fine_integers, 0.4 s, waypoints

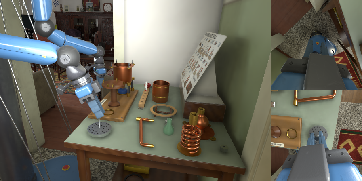R 380 -208 864, 41 1 -91, 3 -100 0, 17. L 308 343 779, 0 0 -100, 50 -87 0, 27. Base. Camera 473 -802 1176, 6 93 -35, 100 -6 2
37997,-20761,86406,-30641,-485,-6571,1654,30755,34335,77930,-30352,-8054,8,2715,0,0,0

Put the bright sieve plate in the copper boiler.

38623,-17477,100989,-29015,-6848,-6199,0,30743,34342,77936,-30353,-8054,5,2715,0,-1,-3
